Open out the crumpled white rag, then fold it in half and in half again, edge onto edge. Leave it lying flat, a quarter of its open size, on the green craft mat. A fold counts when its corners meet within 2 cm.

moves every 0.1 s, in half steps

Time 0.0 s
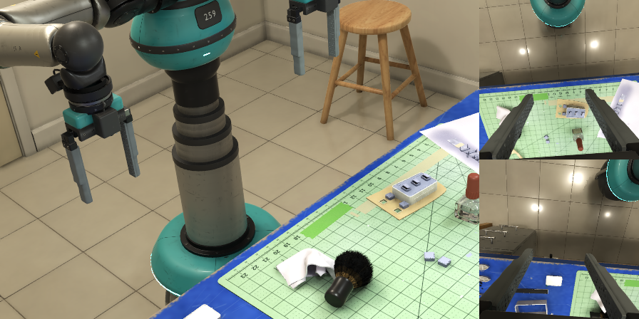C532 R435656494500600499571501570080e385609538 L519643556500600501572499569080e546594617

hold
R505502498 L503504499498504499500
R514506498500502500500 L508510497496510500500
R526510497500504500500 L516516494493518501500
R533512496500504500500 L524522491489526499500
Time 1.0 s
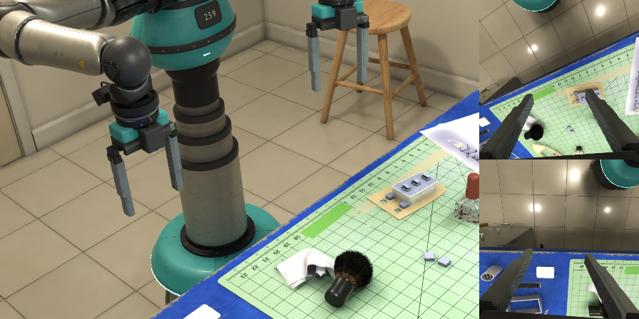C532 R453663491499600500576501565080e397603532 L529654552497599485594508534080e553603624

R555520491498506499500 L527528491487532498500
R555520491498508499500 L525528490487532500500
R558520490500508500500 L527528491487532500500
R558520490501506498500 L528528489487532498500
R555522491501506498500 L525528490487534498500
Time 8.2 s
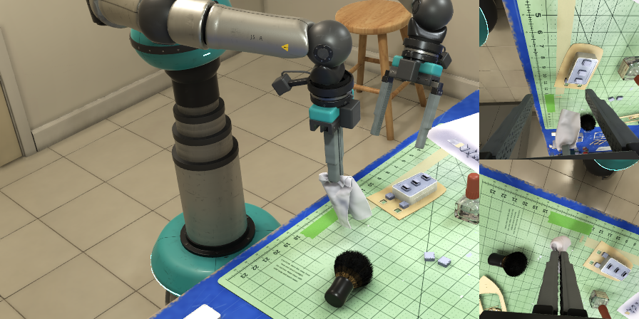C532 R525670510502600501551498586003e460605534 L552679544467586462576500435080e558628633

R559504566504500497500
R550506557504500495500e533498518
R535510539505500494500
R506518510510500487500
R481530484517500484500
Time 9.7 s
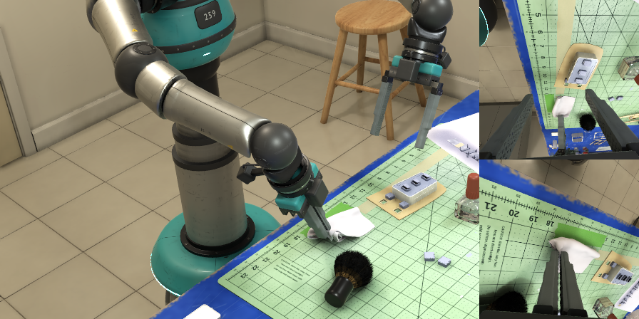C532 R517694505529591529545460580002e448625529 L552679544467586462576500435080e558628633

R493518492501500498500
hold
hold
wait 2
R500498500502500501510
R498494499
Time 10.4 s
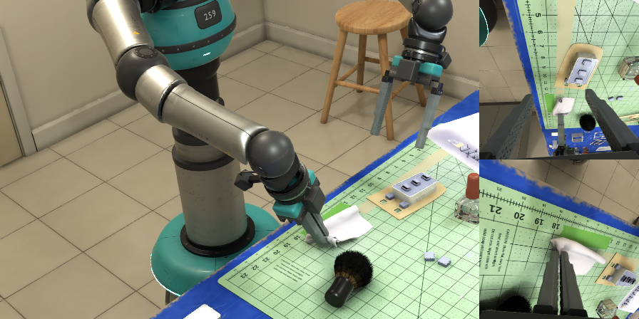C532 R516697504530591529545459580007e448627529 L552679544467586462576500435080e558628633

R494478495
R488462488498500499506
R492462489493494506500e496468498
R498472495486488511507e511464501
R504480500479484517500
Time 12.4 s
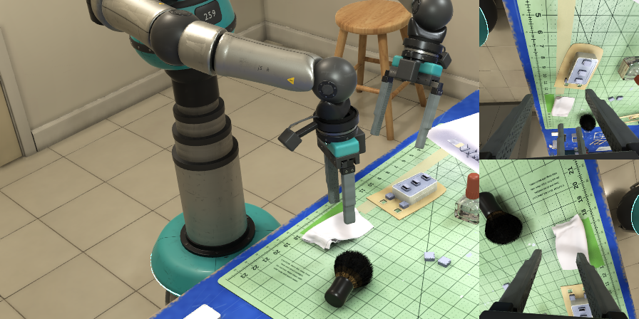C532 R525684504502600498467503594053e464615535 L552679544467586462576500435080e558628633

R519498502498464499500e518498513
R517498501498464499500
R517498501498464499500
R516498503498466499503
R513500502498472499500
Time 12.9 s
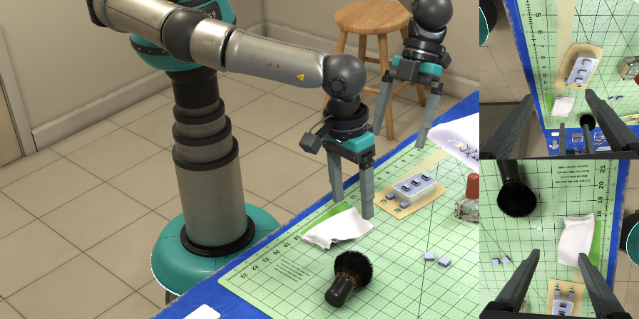C532 R530683504504600497437505578059e468615538 L552679544467586462576500435080e558628633

R508500502498480499500
R504500502
hold
R501500498500500500500
hold
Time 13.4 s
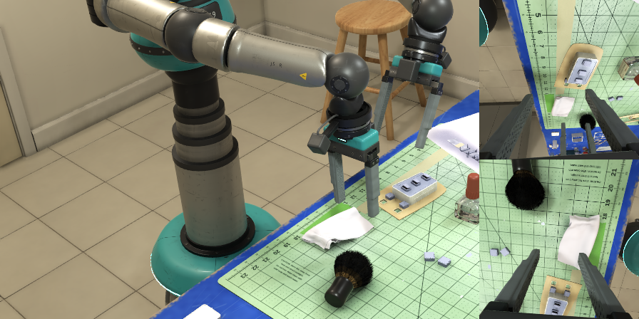C532 R531683504504600496431505572059e469616538 L552679544467586462576500435080e558628633

hold
R496510500504508497487
R492524498509514495466
R488536497512520494500
R488542497512522493468
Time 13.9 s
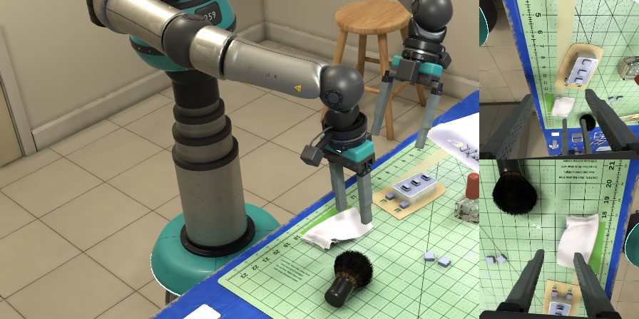C532 R530688504507600501438503578041e468619537 L552679544467586462576500435080e558628633

R490540498510518494500
R494536499505512494500
R497534501
R498530499499502497500
R502520501
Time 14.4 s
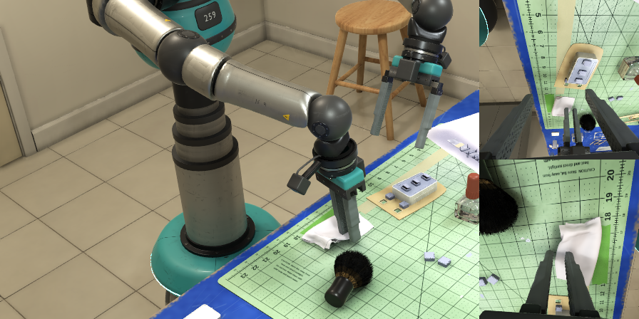C532 R528697504511599505446502584018e465624536 L552679544467586462576500435080e558628633

hold
R500500500
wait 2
R500502500
R500504500
hold
R500506500500500500494
hold
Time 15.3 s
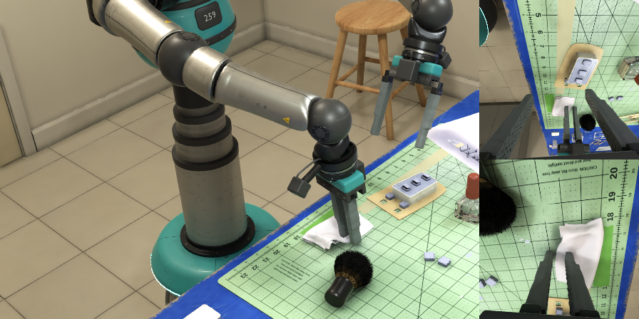C532 R528698504512599505446502584016e465625536 L552679544467586462576500435080e558628633

hold
hold
R500506500500500500495
R500504500
R501504498500500500504
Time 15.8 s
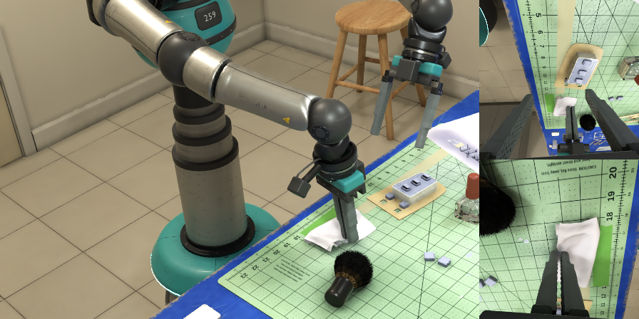C532 R528698504512599505446502584004e465625536 L552679544467586462576500435080e558628633

hold
R500506500500500500495
hold
hold
hold
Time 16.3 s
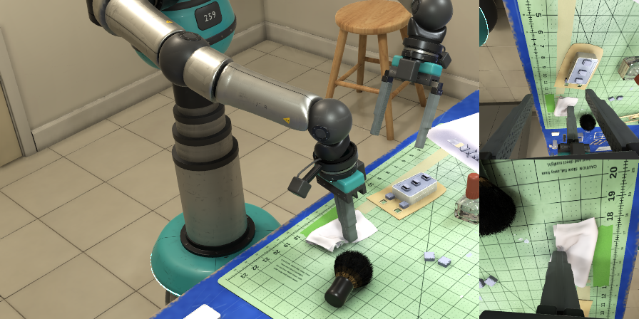C532 R528698504512599505446502584000e465625536 L552679544467586462576500435080e558628633

hold
hold
hold
R500504500
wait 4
R501506498
hold
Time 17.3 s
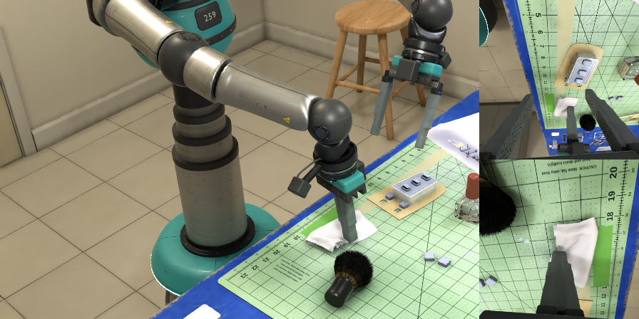C532 R528698504512599505446502584000e465625536 L552679544467586462576500435080e558628633

hold
hold
R500504500
hold
hold
hold
hold
R500506500
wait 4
R500504500
hold
hold
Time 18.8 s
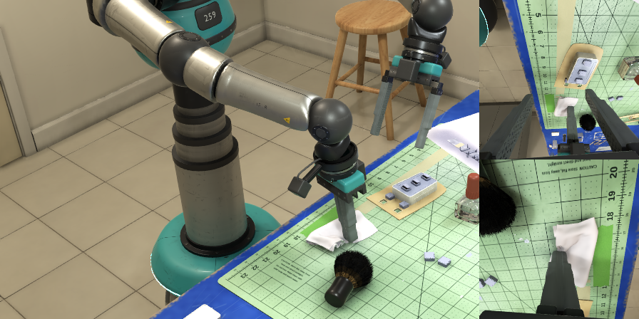C532 R528698504512599505446502584000e465625536 L552679544467586462576500435080e558628633

hold
R500506500
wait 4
R500504500
hold
hold
hold
R500506500
hold
hold
hold
R500504500
hold
hold
hold
R500506500
hold
hold
hold
R500504500
hold
hold
R500488500500502500508
R500472500501506498526
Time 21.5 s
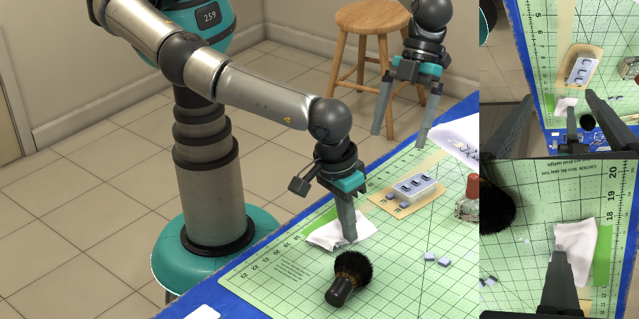C532 R528698504512599505446502584000e465625536 L552679544467586462576500435080e558628633

R502464496503516495500
R502468496505526494531
R504474497507528494500
R503480499506524496500
R500488500
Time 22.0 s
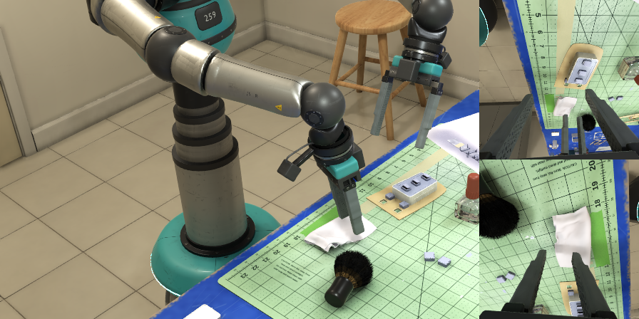C532 R529690503517598506462500593039e460621533 L552679544467586462576500435080e558628633

R500496500501504498500
hold
hold
R494512495501496498485
R489524490501494498481
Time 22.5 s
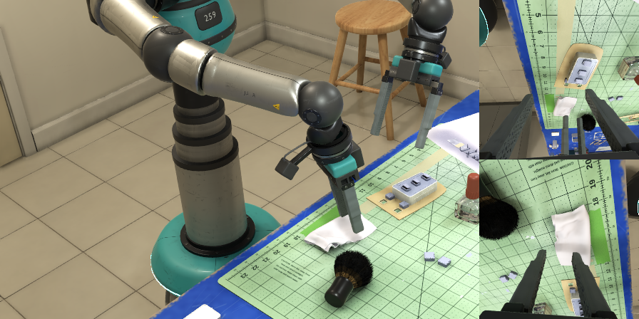C532 R528690503518598507465500594036e459621533 L552679544467586462576500435080e558628633

R491530491501496498500
R495530497501496498500
R496528498
R499522497
R502514501
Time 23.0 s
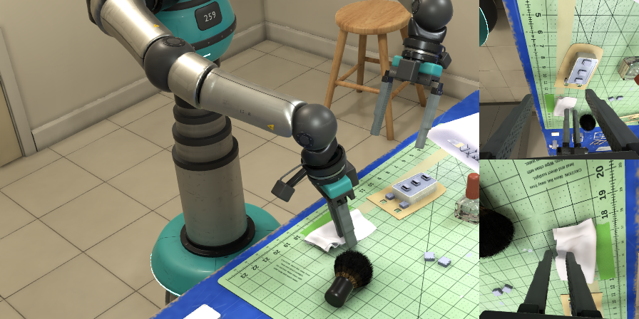C532 R527697502519598508462500593021e460626533 L552679544467586462576500435080e558628633

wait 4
R500502500
R500504500
R500506500
R500506500500500500493
hold
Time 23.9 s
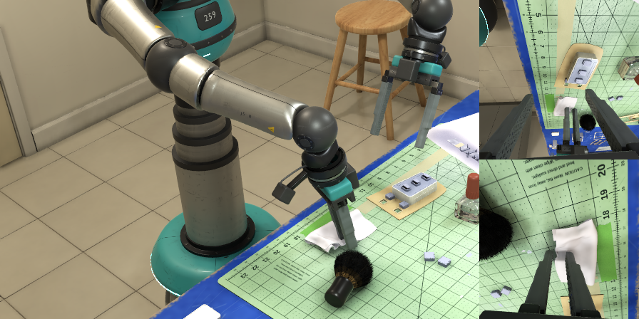C532 R527698502520598508462500593015e460626533 L552679544467586462576500435080e558628633

hold
R500506500
R500506500500500500493
R500506500500500500493
hold
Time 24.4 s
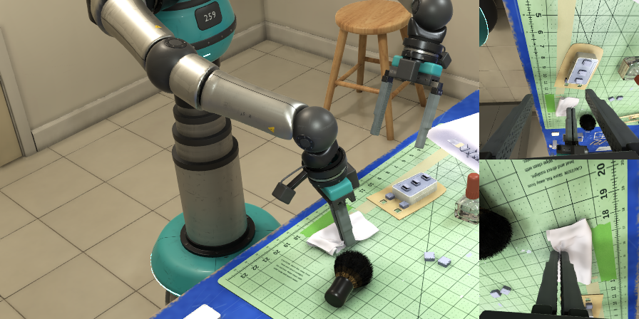C532 R527698502520598508462500593004e460626533 L552679544467586462576500435080e558628633

R500506500499500502505
R500506500499500502495
hold
R500506500500500500500
hold
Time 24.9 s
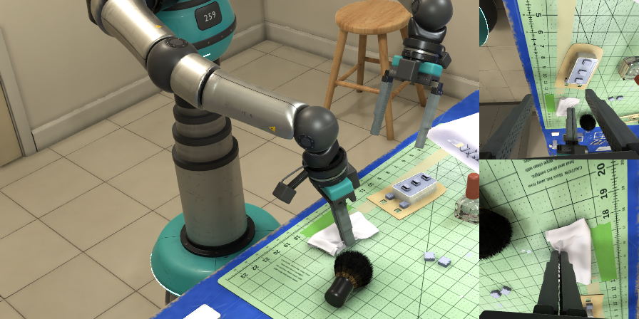C532 R527698502519598508462500593002e460626534 L552679544467586462576500435080e558628633

hold
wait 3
R496498503493490501500 L498504490499502497497
R495488506488478501500 L494506480498504495491e493492481
R493478510486472502500 L490506469498504495500
R492474512486474502500 L489506464496504494492
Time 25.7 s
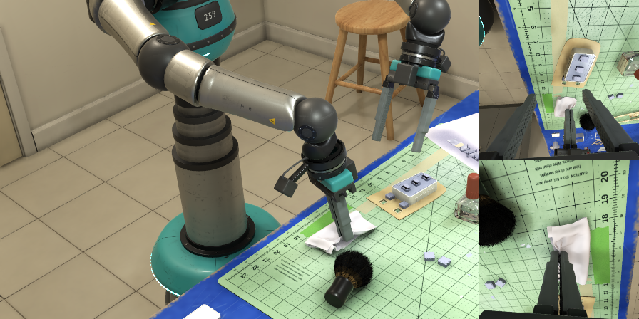C532 R526696503518598503451506587002e457623532 L551680540469587461574497433071e557627630

R490476515482484496500 L486512456495506491500
R489474519478494490500 L485512448494508488491
R484474524478498485500 L483512443494508488500
R485476526478500485500 L485512444494508488492
R484484528476500484500 L486512447494506488500
